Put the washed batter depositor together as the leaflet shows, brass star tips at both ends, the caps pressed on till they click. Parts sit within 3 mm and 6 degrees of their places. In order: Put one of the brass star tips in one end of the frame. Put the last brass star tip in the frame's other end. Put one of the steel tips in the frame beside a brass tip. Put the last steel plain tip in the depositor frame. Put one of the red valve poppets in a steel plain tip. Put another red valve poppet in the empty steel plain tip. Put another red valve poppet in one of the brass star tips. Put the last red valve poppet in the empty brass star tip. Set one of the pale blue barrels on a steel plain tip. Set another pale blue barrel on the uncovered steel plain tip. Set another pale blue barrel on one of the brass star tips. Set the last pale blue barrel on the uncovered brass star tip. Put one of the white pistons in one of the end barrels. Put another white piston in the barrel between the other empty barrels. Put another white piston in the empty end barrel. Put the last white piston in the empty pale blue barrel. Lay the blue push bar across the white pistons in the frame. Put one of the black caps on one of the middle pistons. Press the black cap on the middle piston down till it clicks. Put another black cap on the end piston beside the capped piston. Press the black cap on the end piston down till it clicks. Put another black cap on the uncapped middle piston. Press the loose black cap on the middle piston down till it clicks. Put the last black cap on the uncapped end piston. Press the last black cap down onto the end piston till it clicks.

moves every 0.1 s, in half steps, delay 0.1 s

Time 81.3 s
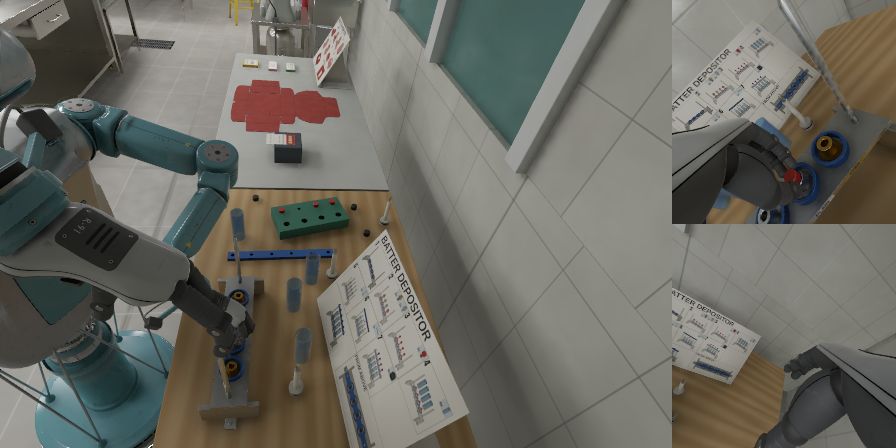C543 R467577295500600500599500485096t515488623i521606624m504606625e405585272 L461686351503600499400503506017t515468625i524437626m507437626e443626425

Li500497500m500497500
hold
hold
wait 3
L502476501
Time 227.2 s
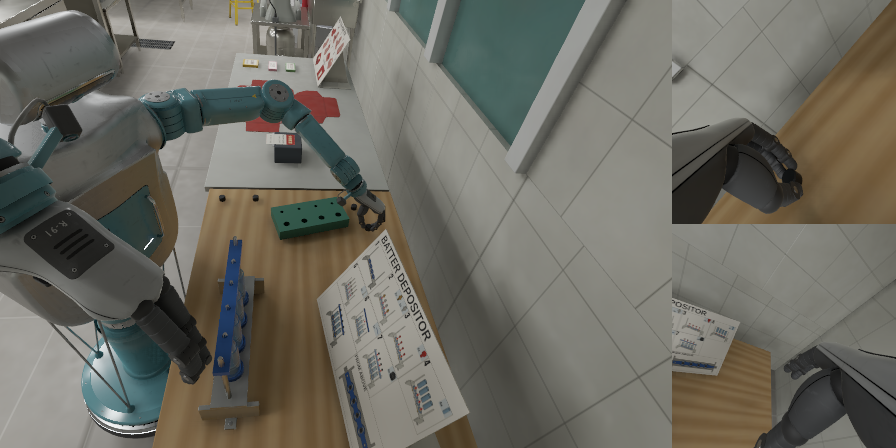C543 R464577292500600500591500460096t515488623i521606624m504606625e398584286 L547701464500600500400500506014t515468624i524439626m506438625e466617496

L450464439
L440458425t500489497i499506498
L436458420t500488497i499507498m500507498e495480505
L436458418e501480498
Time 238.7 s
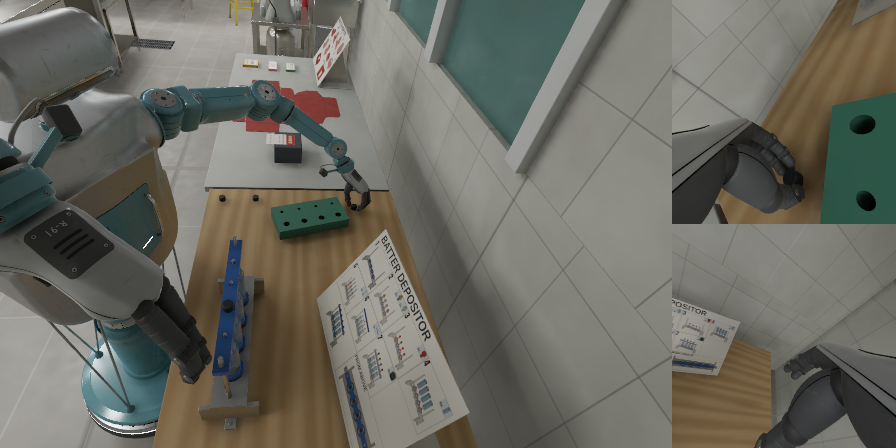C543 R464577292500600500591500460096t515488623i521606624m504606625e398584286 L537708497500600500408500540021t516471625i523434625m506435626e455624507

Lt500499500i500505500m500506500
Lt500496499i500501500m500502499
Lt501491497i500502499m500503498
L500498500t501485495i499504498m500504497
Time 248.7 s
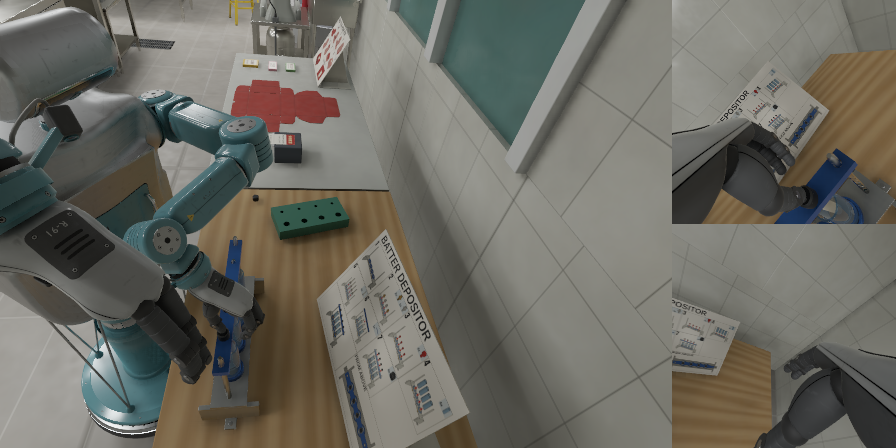C543 R464577292500600500591500460096t515488623i521606624m504606625e398584286 L468651336499600500400499505028t516475625i524432625m507433625e464599408

L447442488t499501499m500497500e469456477
Re500498500 L456442489e466444482
L479446498t500498499e477446498
L504452507e491456513
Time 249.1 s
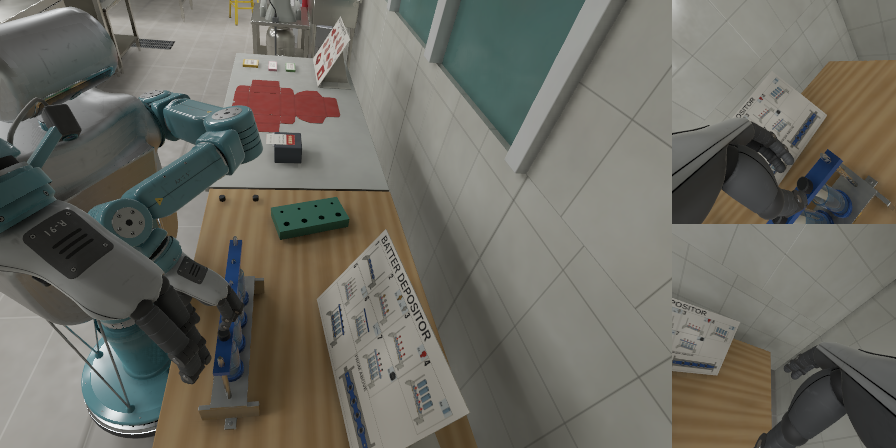C543 R463577292500600500591500460096t515488623i521606624m504606625e398584286 L458639333500600500400500506034t515478625i523430625m507429625e459591404

L527464515
L542482515
L544508511
L540534501
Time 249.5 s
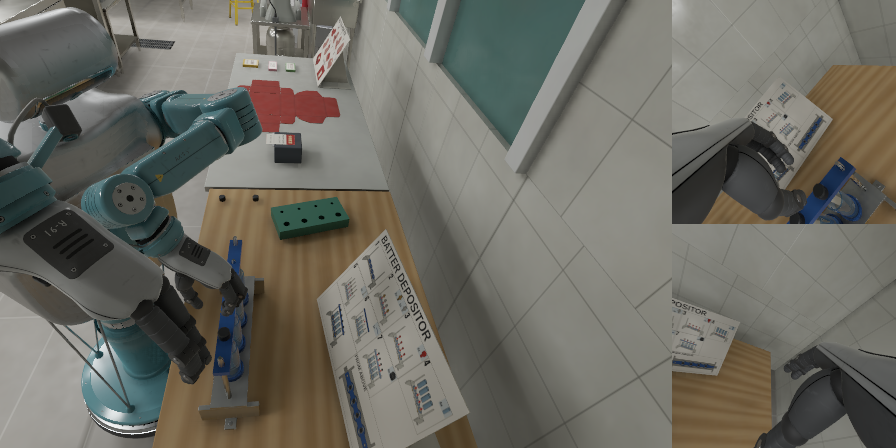C543 R463577292500600500591500460096t515488623i521606624m504606625e398584286 L462632336500600500400500506033t515477624i523429625m507429625e459585407

L528538496
L514520498
L504504499500500500500
hold
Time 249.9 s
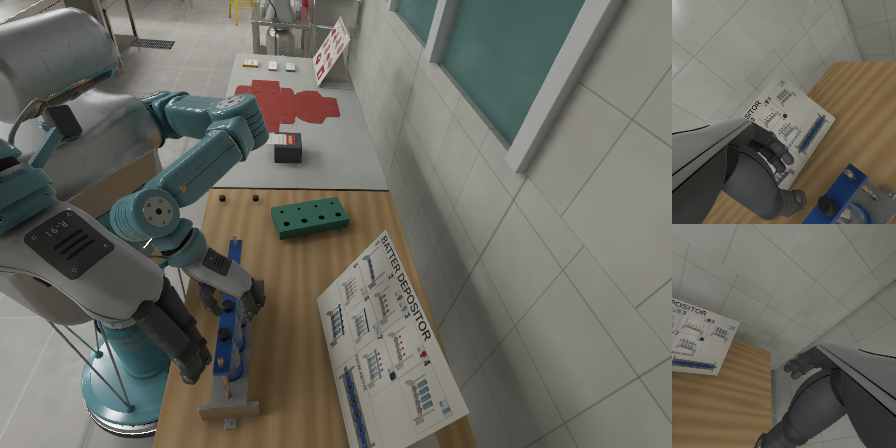C543 R464577292500600500591500460096t515488623i521606624m504606625e398584286 L469637336500600500400500505033t515477624i523429625m507429625e462588409

hold
B500499501
B498498508
B494495521
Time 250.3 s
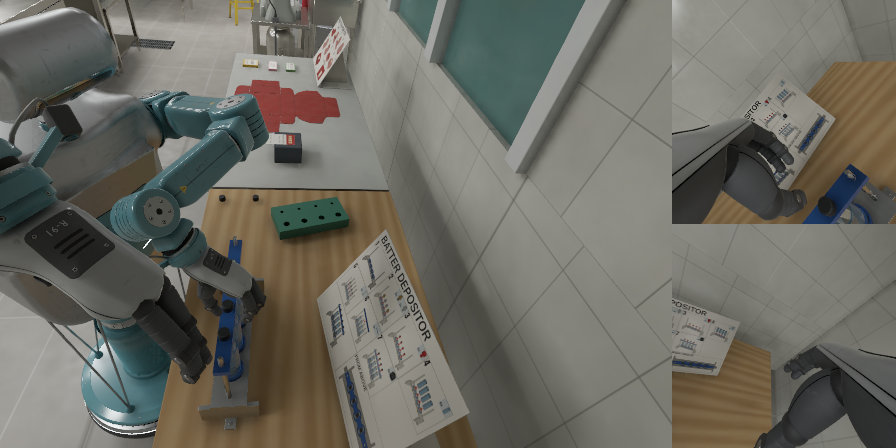C543 R464577292500600500592500460096t515488623i521606624m504606625e398584286 L469637336500600500400500505033t515477624i523429625m507429625e461588408

B489491535
B486488548
L498500501 B483485558
B481483566
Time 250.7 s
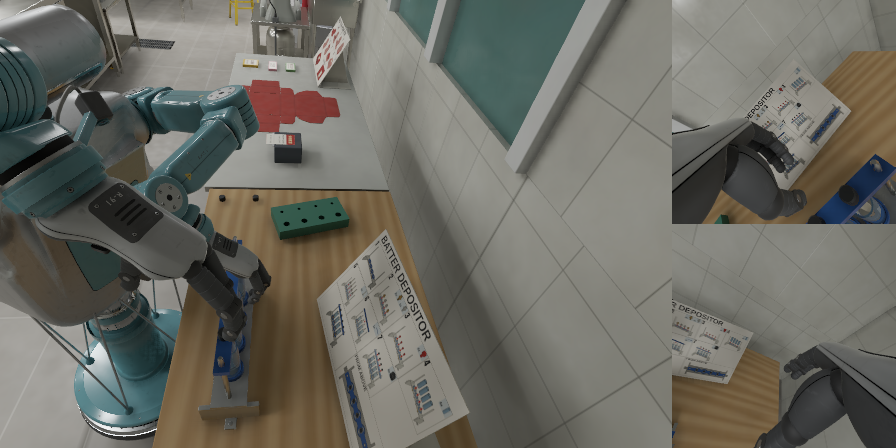C543 R470577303500600500596500471096t515488623i521606624m504606625e404584288 L470637347500600500400500493033t515477624i523429625m507429625e455588417

B480481570
B480481572
B481482570
B482484564
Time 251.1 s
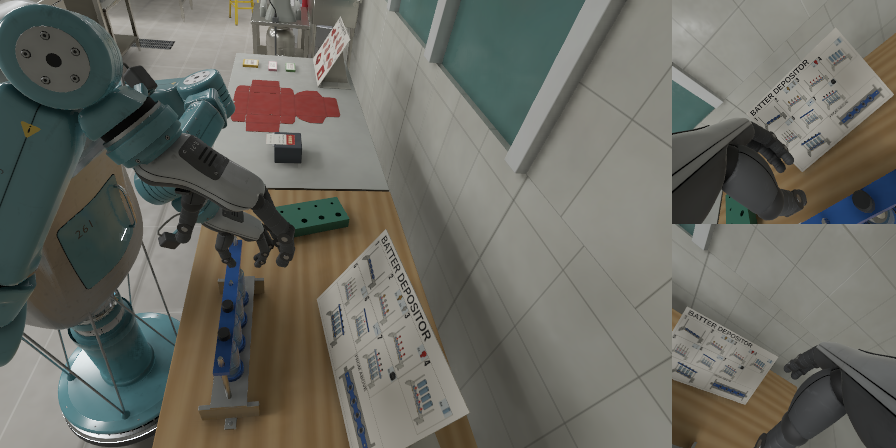C543 R478577324500600500600500492096t515488623i521606624m504606625e417584295 L468637367500600500404500472033t515477624i523429625m507429625e440588432

B484486555
B487488545
B491492533
B495496518
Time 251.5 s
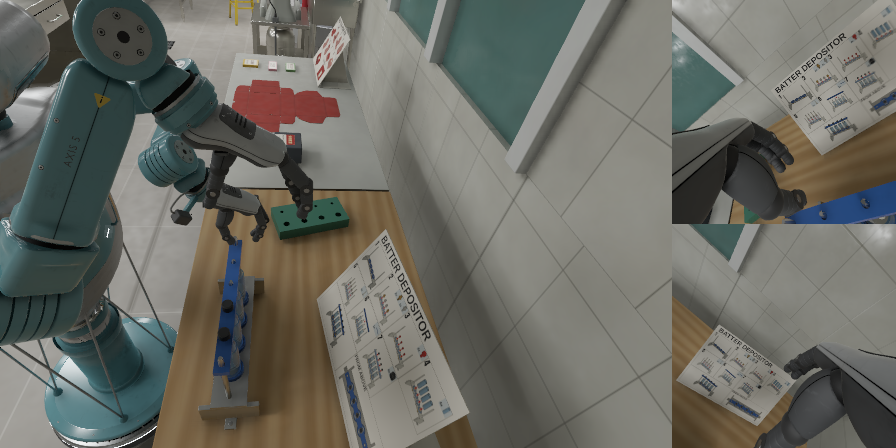C543 R481577341500600500600500508096t515488623i521606624m504606625e426584303 L465637382500600500410500457033t515477624i523429625m507429625e425588442

hold
hold
hold
hold
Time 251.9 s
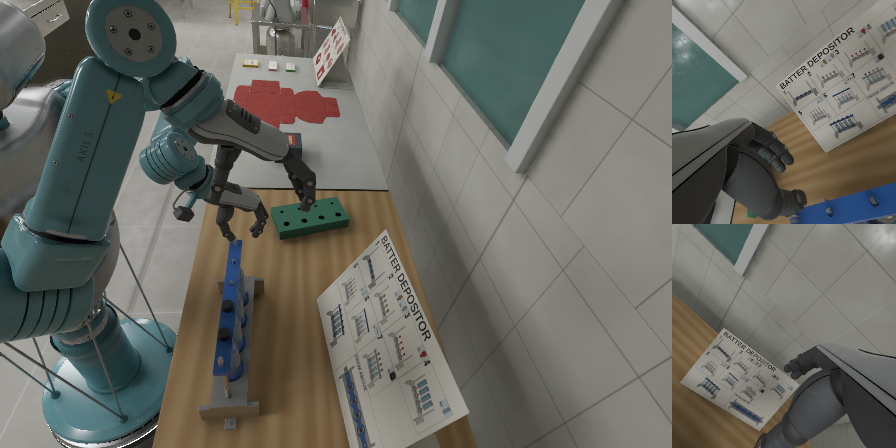C543 R482577343500600500600500510096t515488623i521606624m504606625e428584305 L464637383500600500410500455033t515477624i523429625m507429625e422588443

hold
L494504522
L487510549
L478520579
L473526597500498500500
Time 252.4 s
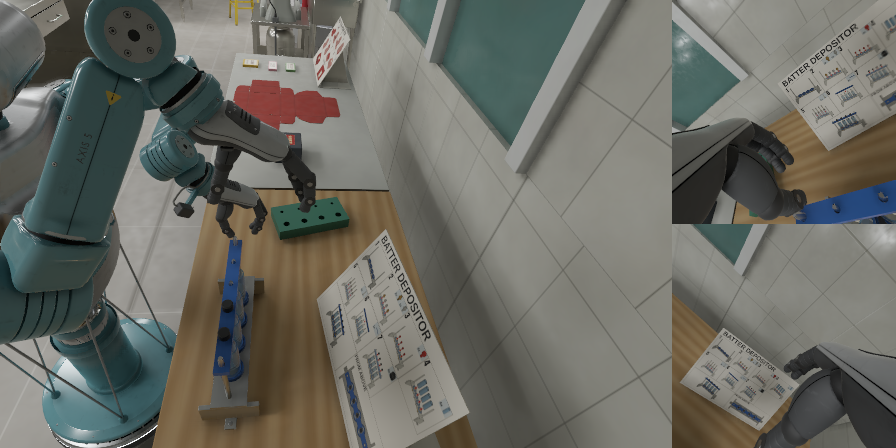C543 R482577342500600501600500510096t515488623i521606624m504606625e428584305 L463638388500600500410500456033t515477624i523429625m507429625e423588448

L471532606501496502500e493508604
L470534608501496502500e484506602
L470534608501496502500
L470534608501496502500
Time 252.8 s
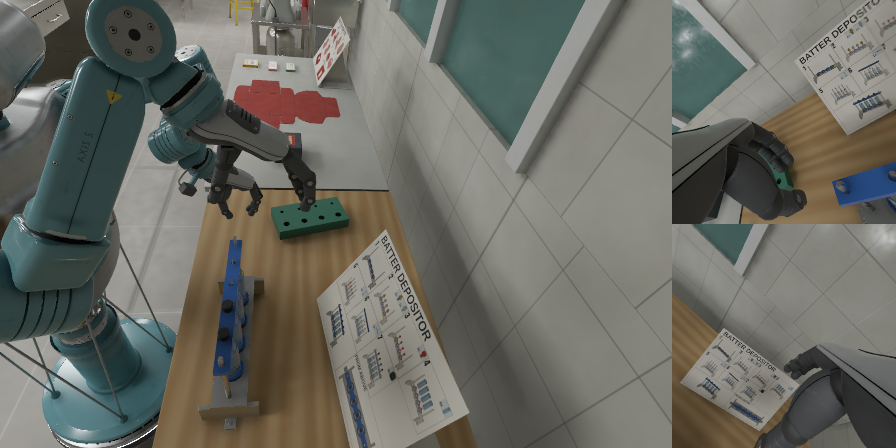C543 R482577343500600501599500510096t515488623i521606624m504606625e428584305 L457644409500600499411500454033t515477624i523429625m507429625e422590470

L473536607502496501500
L475540604502496501500
L479546603500494500500e452522588
L481548605500494500500
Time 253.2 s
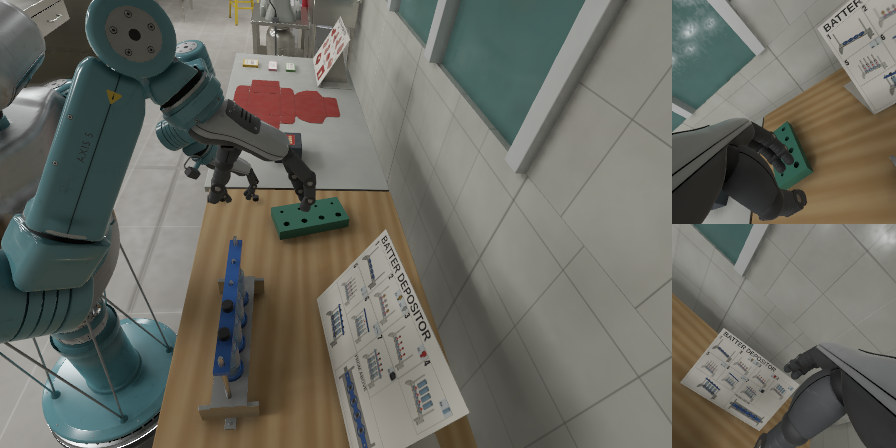C543 R482577343500600501599500510096t515488623i521606624m504606625e428584305 L451652431500600500412500452033t515477624i523429625m507429625e415595491

L487554603500494500500
L492560600501494502500
L499566594501494502500
L504570590502494499500e442536553
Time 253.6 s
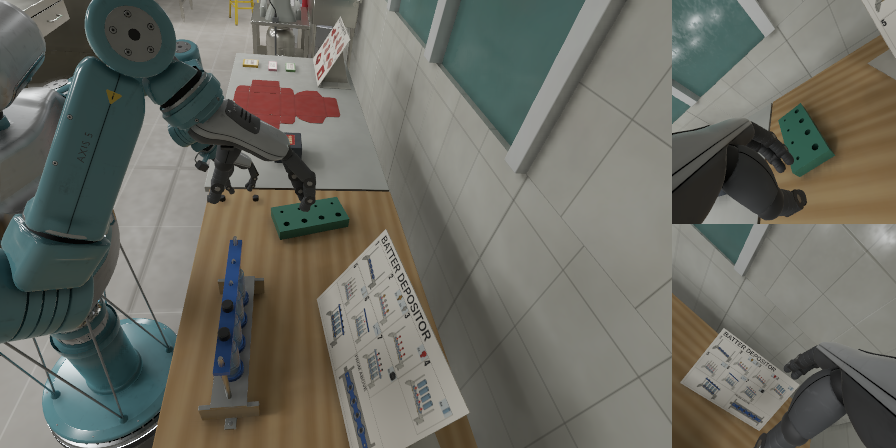C543 R482577343500600500599500510096t515488623i521606624m504606625e428584305 L448663453500600499415500448033t515477624i523429625m507429625e402602508

L507576587502494499500e449534541
L504578584500494500500e451534534
L491578581500494500500e447534533
L472574580e440530531
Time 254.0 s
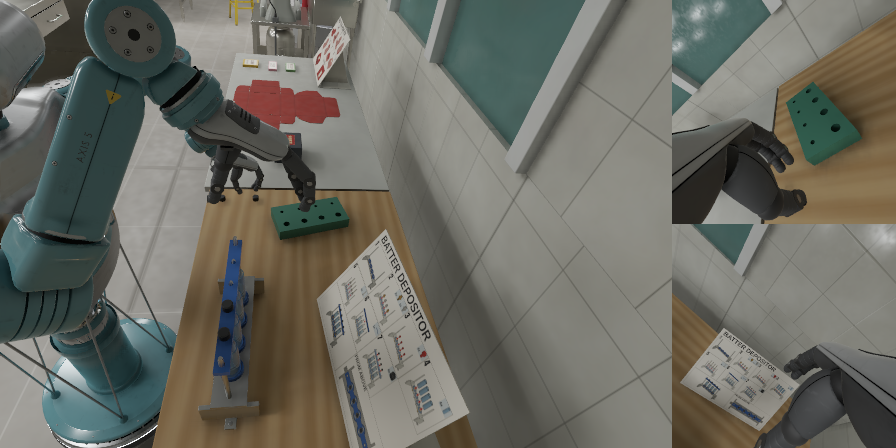C543 R482577343500600500599500510096t515488623i521606624m504606625e428584305 L449679471499600500417499444033t515477624i523429625m507429625e391610517

L445564573501496498500
L425552566499494498500
L412538555
L405528547500496500500
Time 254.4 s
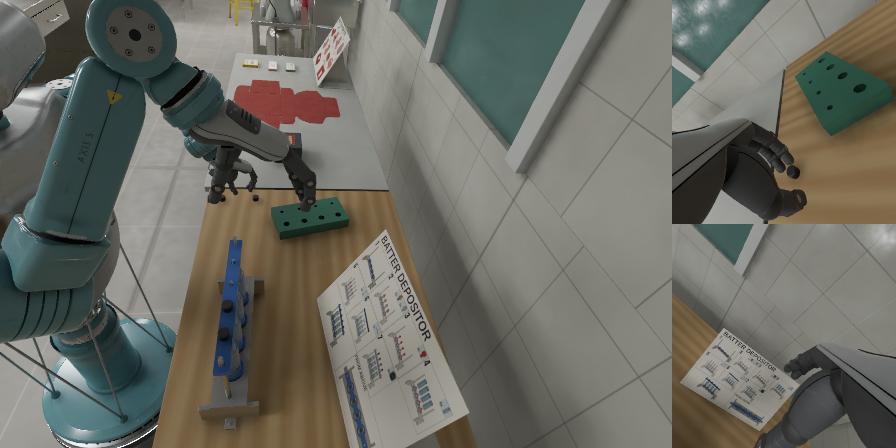C543 R482577343500600500599500510096t515488623i521606624m504606625e428584305 L439693487500600500419500442033t515477624i523429625m507429625e375615524

L416518534
L437512521
L465506510
hold
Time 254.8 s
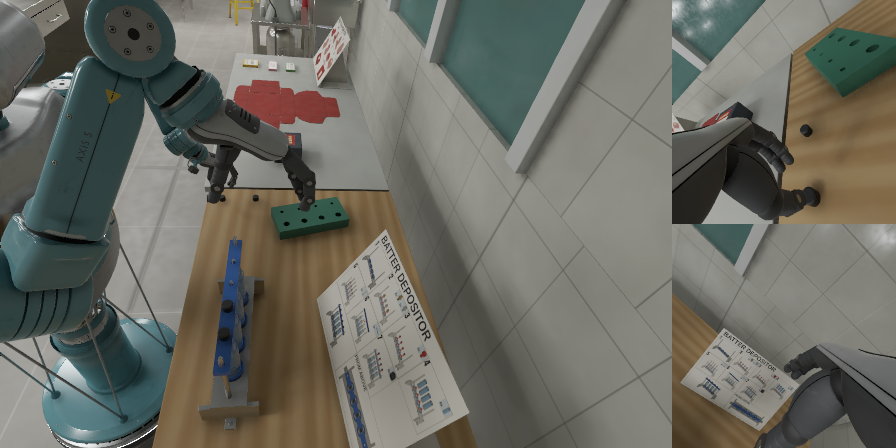C543 R482577343500600501599500510096t515488623i521606624m504606625e428584305 L422697494501600500420500440033t515477624i523429625m507429625e356617528

hold
hold
hold
L501500502
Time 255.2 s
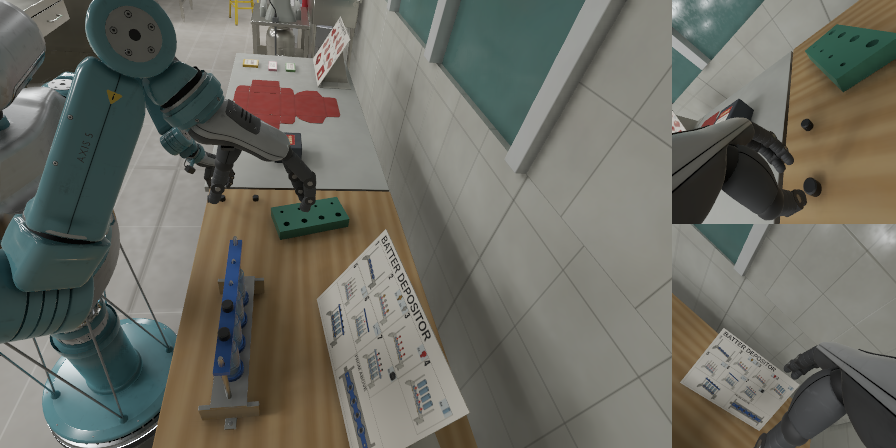C543 R482577343500600500599500510096t515488623i521606624m504606625e428584305 L420697495500600500420500440033t515477624i523429625m507429625e355617528

L503500503
hold
hold
hold
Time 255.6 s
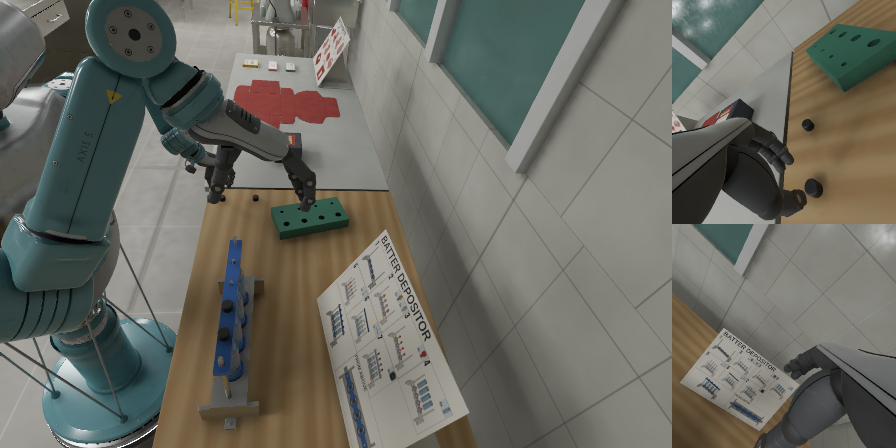C543 R482577343500600500599500510096t515488623i521606624m504606625e428584305 L421697495500600500420500440033t515477624i523429625m507429625e355617528

L501526496
L500550492
L500550492
L499534496t500498500i500502500m500503500
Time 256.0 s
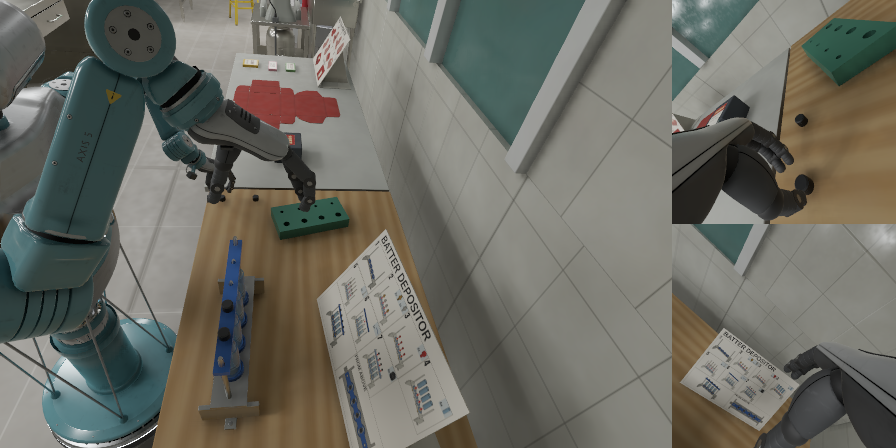C543 R482577343500600500599500510096t515488623i521606624m504606625e428584305 L421704494500600500420500440033t515477624i523429625m507429625e359618528

L500522500t500496500i500504500m500505500
L500516500
L501510502t500496500i500504500m500505500
Lt500497500i500504500m500505500
